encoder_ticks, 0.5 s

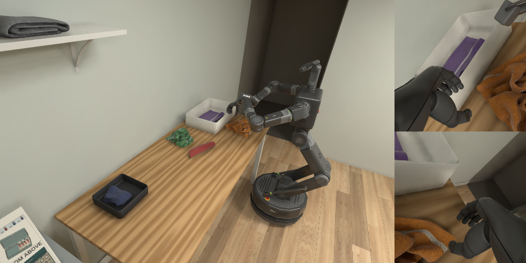R joints 85 24 -100 99 55 -104 133, 484 -133 88, 0 0 -100, 54 -84 0, 45, tips 15 17 125, 21 77 126, 4 77 126, -12 78 121, -27 80 110. L joints 69 39 -59 101 57 -76 29, 539 135 187, 0 0 -100, -90 43 0, 44, tips 15 -17 124, 21 -76 125, 4 -77 125, -12 -77 122, -27 -79 109. Torso joints 308. Base. Camera -29 1906 1052, 40 -77 -50, -87 -48 5
3012,2319,912,3172,2670,863,3563,45,15,17,125,21,77,126,4,77,126,-12,78,121,-27,80,110,2831,2496,1372,3200,2698,1189,2377,44,15,-17,124,21,-76,125,4,-77,125,-12,-77,122,-27,-79,109,308,0,0,2048

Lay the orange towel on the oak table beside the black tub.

2960,2290,904,3112,2649,871,3607,33,16,29,122,21,71,124,4,72,124,-12,74,122,-27,76,110,2831,2496,1372,3199,2698,1189,2377,44,15,-17,124,21,-76,125,4,-77,125,-13,-78,122,-27,-79,109,308,0,0,2048
